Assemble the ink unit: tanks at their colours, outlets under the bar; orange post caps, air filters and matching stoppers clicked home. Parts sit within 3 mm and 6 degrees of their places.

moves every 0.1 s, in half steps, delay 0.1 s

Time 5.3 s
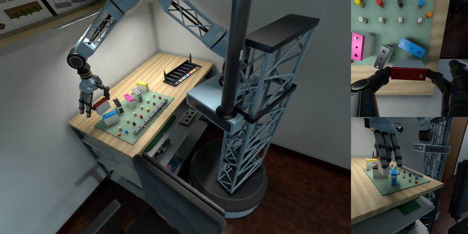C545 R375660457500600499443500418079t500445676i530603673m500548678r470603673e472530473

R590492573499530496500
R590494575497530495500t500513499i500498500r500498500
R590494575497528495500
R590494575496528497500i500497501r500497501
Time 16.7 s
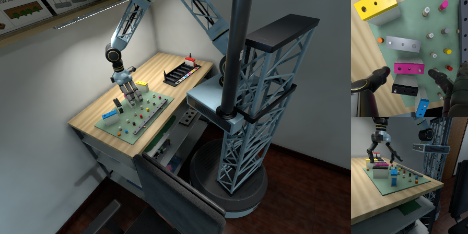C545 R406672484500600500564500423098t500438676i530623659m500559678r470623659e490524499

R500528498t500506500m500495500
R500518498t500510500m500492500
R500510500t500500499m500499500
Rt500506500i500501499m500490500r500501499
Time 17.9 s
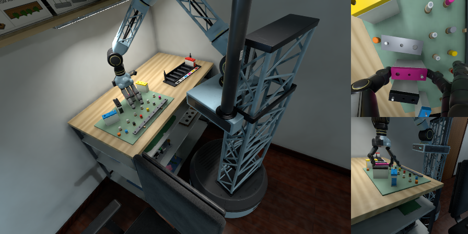C545 R406677484500600500564500423078t500447676i530610669m500549678r470610669e487527500

R507416505500530500500t500513499i500494503m500481498r500494503
R523410518500548498500i500495503m500481498r500493504
R547422535501562496500m500481497r500493504
R568454553499570496500t500514499i500496502m500480497r500495503
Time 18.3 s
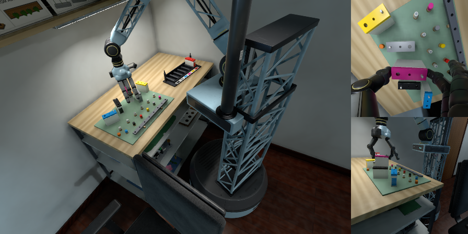C545 R409662485500600500545500410079t500447676i530602673m500550678r470602673e496518495

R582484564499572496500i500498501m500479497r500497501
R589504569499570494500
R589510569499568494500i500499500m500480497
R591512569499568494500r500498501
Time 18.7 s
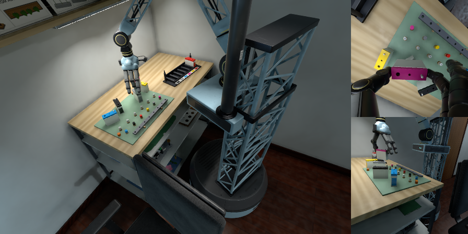C545 R425657497503600499494499400079t500447676i530599675m500550678r470596676e507509492

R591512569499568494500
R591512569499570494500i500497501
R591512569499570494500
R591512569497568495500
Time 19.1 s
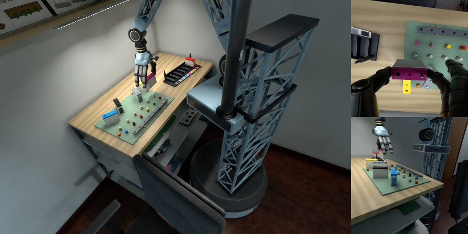C545 R444660512505600496446500416079t500447676i530597675m500550678r470595677e515505492

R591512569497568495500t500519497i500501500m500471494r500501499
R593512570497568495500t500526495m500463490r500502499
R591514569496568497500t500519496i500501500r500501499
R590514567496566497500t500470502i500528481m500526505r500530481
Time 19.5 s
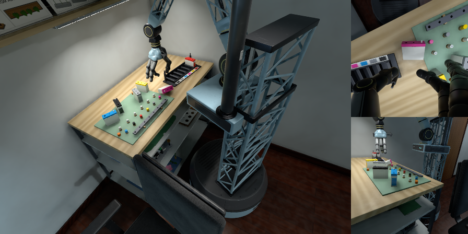C545 R463662526505600491412500453036t500464674i530596676m500523673r470595676e523504495

R557508543498542498500t500467503
R522502516t500472502m500533507
Rt500494499
R500500500500500500500t500504500
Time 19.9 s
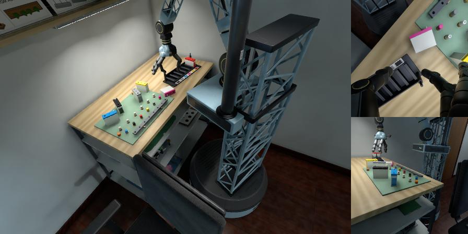C545 R475664535502599488402500483079t500443676i530622659m500545678r470622659e527503498

Rt500505500
Rt500505500
Rm500495500
Rt500511499i500496504m500482497r500495504
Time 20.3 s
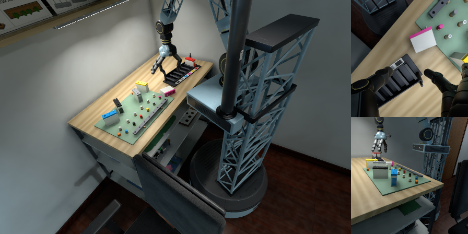C545 R475664535502599488401500483079t500446676i530624657m500548678r470624657e528503498

Rt500518498i500493506m500473495r500493506
R500492500500502500500t500513499i500494505m500482497r500494505
R500480500500506500500t500498500i500499500m500505501r500500501
R498462498500522500500t500483502i500505496m500527504r500505496
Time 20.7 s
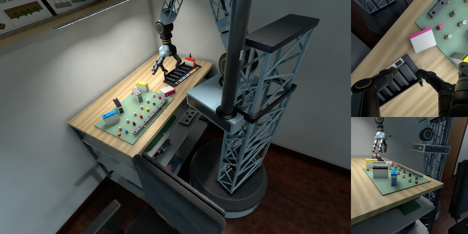C545 R475664535502599488401500483043t500459675i530619662m500526674r470619662e528503498

R499450492502540500500t500480501i500507495m500531503r500506495
R499462484502556498500
R498492475503566496500
R497516473501572496500
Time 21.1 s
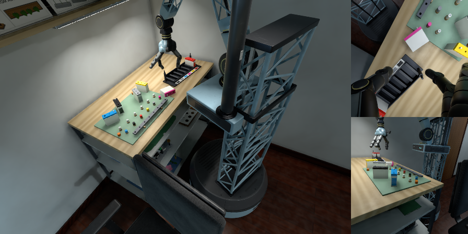C545 R475655534499599489400500510088t500443676i530625657m500554678r470624658e531499490

R497524471503574496500
R499524469503574496500i500502498
R497524469501572496500
R497526471501572496500
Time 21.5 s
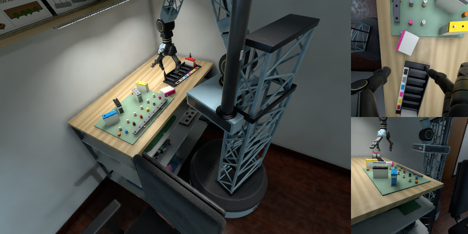C545 R474659528497600492420502560094t500440676i530623659m500558678r470625657e528498485

R497526471501572496500
R497524469501572496500
R497524469501572496500
R497524469500572498500
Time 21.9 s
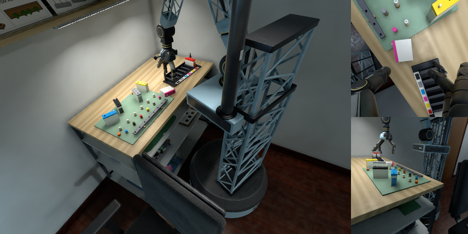C545 R474665522496600494462504592094t500440676i530623659m500558678r470625657e522499482

R495524471498572498500
R497526471499574496500
R497526471499574496500
R497524469496572497500
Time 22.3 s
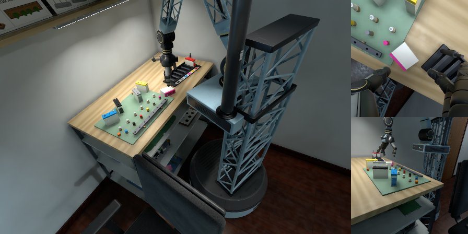C545 R473670516496600496515505599094t500440676i530623659m500558678r470625657e515500477

R499524471496572499500
R499526473498566500500
R496524475498556498500
R497522481498544500500
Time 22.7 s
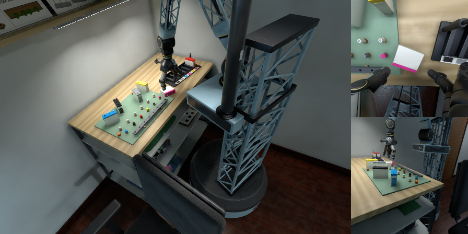C545 R473676509495600496562506578094t500440676i530623659m500558678r470625657e509502474

R500522490498530500500
R501520494500518500500
R499512496500510500500
hold
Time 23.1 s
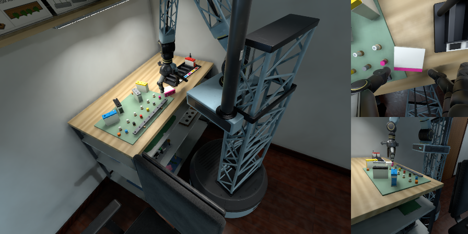C545 R472680507495600496580506560094t500440676i530623659m500558678r470625657e504505474

R500502500
hold
hold
hold
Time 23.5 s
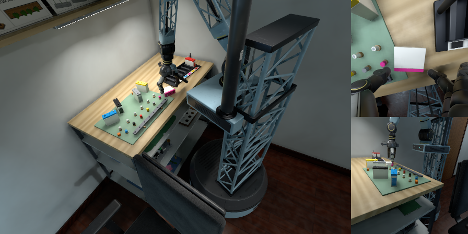C545 R472681506495600496581506559094t500440676i530623659m500558678r470625657e504505474

R502512498
R503524496
R500530498
R500526500
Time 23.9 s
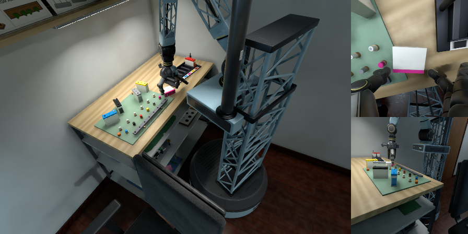C545 R472684506495600496581506559094t500440676i530623659m500558678r470625657e502507476

R500522500
R500518500
R500512500
R500508498
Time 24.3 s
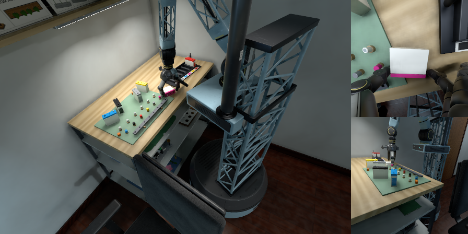C545 R472689506495600496581506559094t500440676i530623659m500558678r470625657e499510481

hold
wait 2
Rt500503500i500502498m500496500
Rt500507500m500493500
Rt500510500m500490500
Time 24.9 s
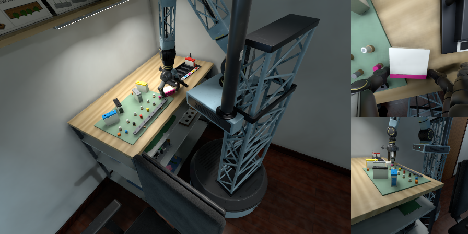C545 R472690506495600496581506559094t500440676i530623659m500557678r470625657e499510482

Rt500500501m500498500
Rt500501500i500500499m500496500r500497502
Ri500497503r500494505
Rt500504500i500495504m500493500r500493506
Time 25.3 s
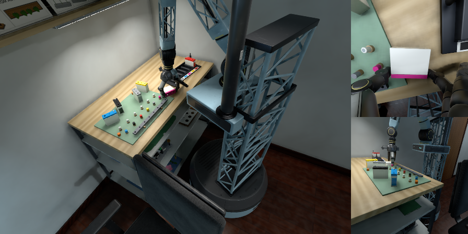C545 R472690506495600496581506559084t500444676i530621660m500552678r470624658e499510482

Rt500504500i500496503r500492506
Rt500505500r500492506
Ri500496503m500494500r500493505
Ri500495503r500493505
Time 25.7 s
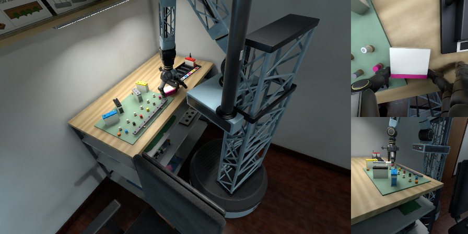C545 R472690506495600496581506559081t500445676i530615665m500550678r470615665e499510482

hold
Ri500496502
Ri500495503r500498501
hold
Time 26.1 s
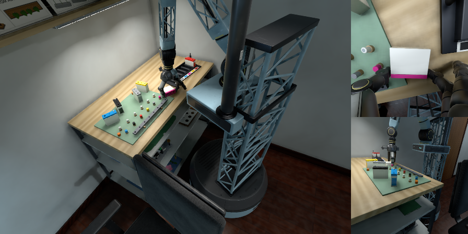C545 R472690506495600496581506559081t500446676i530610668m500550678r470608670e499510482

R500496502
R500488502i500498501r500498501
R500480502
R498474502
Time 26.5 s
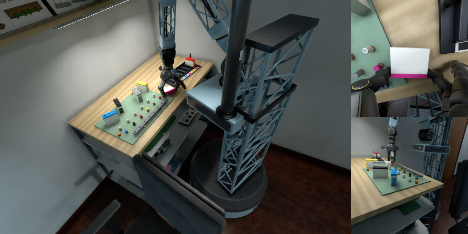C545 R472688506495600496581506559081t500446676i530606671m500550678r470606671e499510481

R495472505
R494472509
R492474513
R489474514
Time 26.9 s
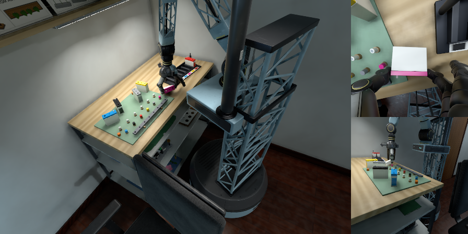C545 R471682507495600496581507559081t500446676i530605671m500550678r470605671e502507476

R489476516
R489480516
R486482520
R484484520
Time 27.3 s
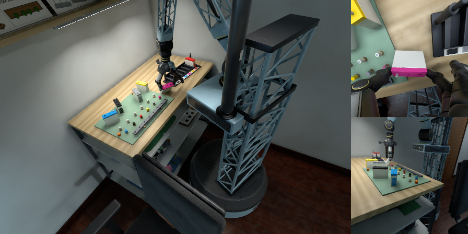C545 R469678511495600496581507559081t500446676i530605671m500550678r470605671e504505473

R486486522
R484490523
R487494518
hold
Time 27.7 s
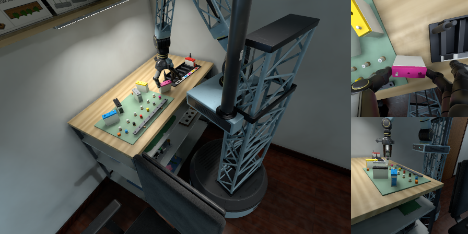C545 R465675515495600496581507559081t500446676i530605671m500550678r470605671e503505473

R500498502
hold
hold
hold
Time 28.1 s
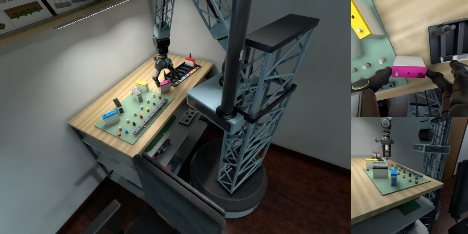C545 R465675516495600496581507559081t500446676i530605671m500550678r470605671e503505473

R500496500t500506500i500501499m500491499r500501499
R500494500t500513499m500480497
R500490500t500521498i500498501m500469494r500498501
R502486500t500521497i500494503m500469493r500494503
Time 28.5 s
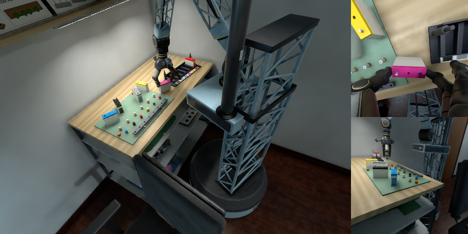C545 R465674516495600496581507559079t500446676i530606670m500549678r470606670e503505473

R502484500m500470494r500492504
R500484500t500518498i500494504m500473495r500492504
Rt500516498i500495503m500476496
Rt500514499i500495503m500478497r500496502
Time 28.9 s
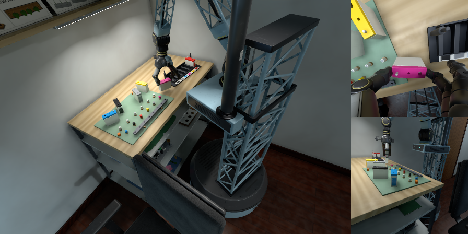C545 R465671516495600496581507559079t500447676i530600674m500549678r470598674e505504471

Rt500513499i500496502m500480497
R500498500
Rm500481497
hold
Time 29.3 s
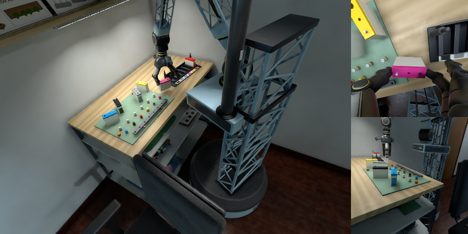C545 R465671516495600496581507559079t500447676i530596676m500549678r470595676e505504471

Rt500516498m500474496
Rt500525496i500501499m500462491r500501500
Rt500529495m500456488
Ri500499500r500499500
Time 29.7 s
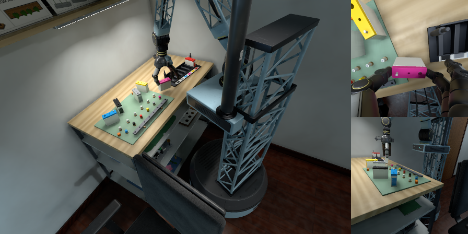C545 R465671516495600496581507559078t500447676i530595676m500549678r470596676e505504471

R502498500
R504488503500502500500t500530494
R508478512498508500500
R522480538497524495500
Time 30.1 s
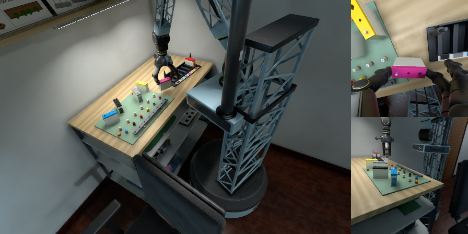C545 R465670516495600496581507558078t500447676i530595676m500548678r470594676e506503470

R539488568493542493500
R550494586491552492500
R556494595491558492500
R556494597489560492500
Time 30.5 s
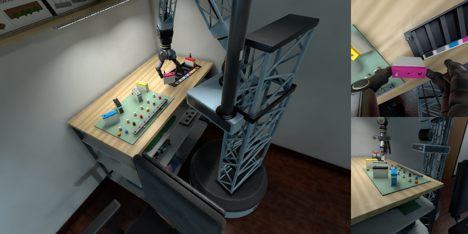C545 R474667530498600492595505530078t500447676i530595676m500549678r470594676e506504474

R556494597489560492500
R558494598489560494500
R560494598489560496500
R560494598486560498500e486536569
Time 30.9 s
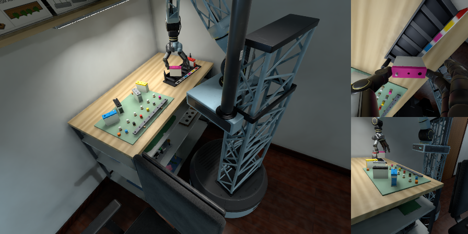C545 R486666551497599484599501485078t500447676i530595676m500549678r470594676e502509485

R558494598488560498500
R552498585490552500500
R545502569491544503500
R532508550494532501500
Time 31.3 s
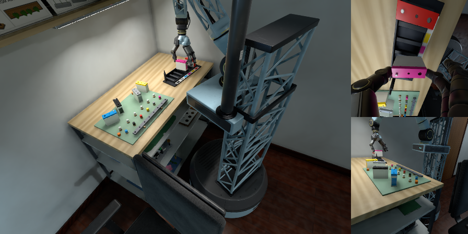C545 R497665569490597478585497447078t500447676i530595676m500549678r470594676e500517500

R521510532496520501500
R509508518498510502500
R506506509500506500500
hold
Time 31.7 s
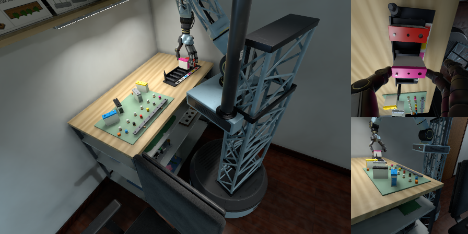C545 R501667576486596477577496436078t500447676i530595676m500549678r470594676e501521508

hold
hold
hold
hold
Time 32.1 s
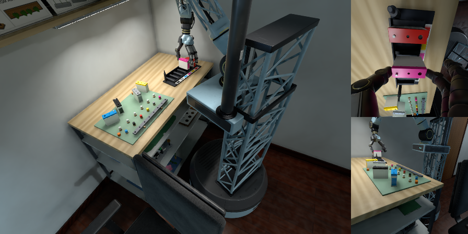C545 R501667576486596477576496435078t500447676i530595676m500549678r470594676e501522508

R498502502
R493504503
R493508503
R495510503
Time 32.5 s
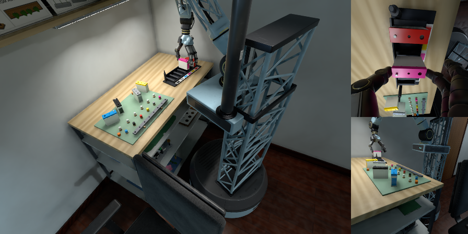C545 R500668577486596477576496435078t500447676i530595676m500549678r470594676e500522508

R498512502
R500510502500500502500
R503506505
R507504507502500500500
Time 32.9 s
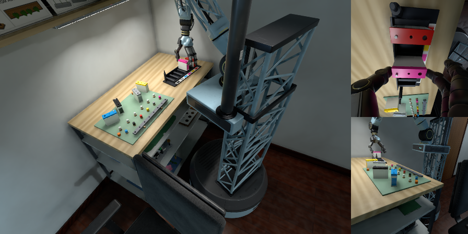C545 R499670577486596477576496436078t500447676i530595676m500549678r470594676e500523510

R502510500507500495500
R494516491512500490500
R488522486513500486500
R490528486513500486500
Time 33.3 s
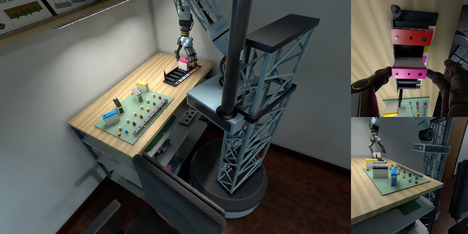C545 R499671577489598483576497435078t500448676i530595676m500549677r470594676e499523508

R494528491512500488500
R497522493510500490500
R499514496
hold
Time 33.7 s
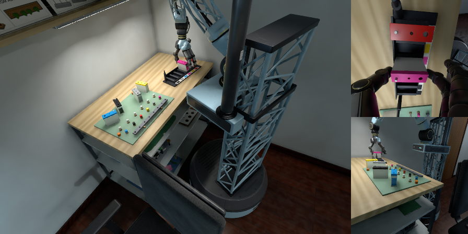C545 R498674575496599490576497435077t500448676i530595676m500549677r470594676e493523501

R504510501
hold
R502508500
R504496501
R504482501498502500500
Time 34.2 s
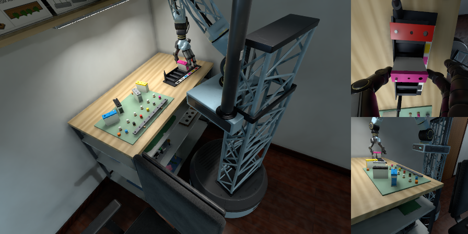C545 R497674575497600491576497435078t500448676i530595676m500549677r470594676e493523500

R508466503491500506500
R511458506485500514500
R517472509483500517500
R513490506483500515500
